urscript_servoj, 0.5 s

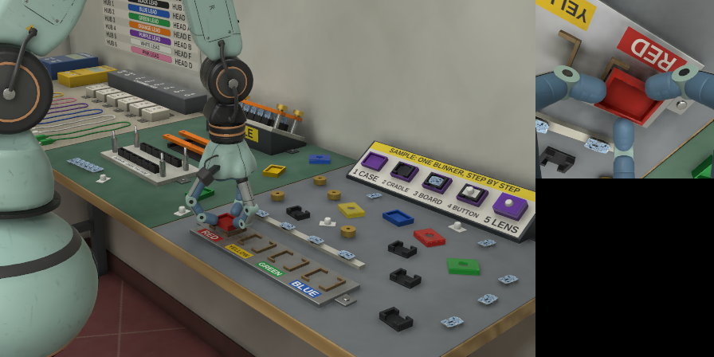R joints 15 21 138 9 13 -113, 289 -84 823, 0 0 -100, 1 100 0, 35, tips 0 -24 132, 23 12 133, -23 12 133. Torso joints 253. Base. Camera -369 -965 1327, 60 71 -36, 76 -65 0
servoj([0.2546, 0.3691, 2.4008, 0.1630, 0.2264, -1.9760])
rq_move(192)
set_thumb([0.000, -0.024, 0.132])
set_index([0.023, 0.012, 0.133])
set_middle([-0.023, 0.012, 0.133])
set_torso([0.253])
set_base([0.000, 0.000, 0.0000])

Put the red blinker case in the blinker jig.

servoj([0.2539, 0.3957, 2.3993, 0.1832, 0.2010, -1.9959])
rq_move(218)
set_thumb([0.000, -0.024, 0.133])
set_index([0.018, 0.011, 0.131])
set_middle([-0.018, 0.011, 0.131])
